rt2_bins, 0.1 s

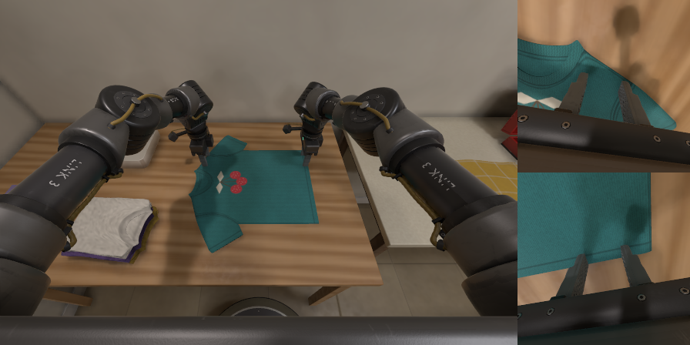R 679 -181 29, 0 0 -100, 100 0 0, 47. L 678 210 29, 0 0 -100, 100 0 0, 44. Base. Head 0 52. Camera 125 0 647, 61 0 -79, 0 -100 0

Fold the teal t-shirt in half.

0 128 128 126 128 128 128 146 128 128 126 128 128 128 152 128 128 128 128 128
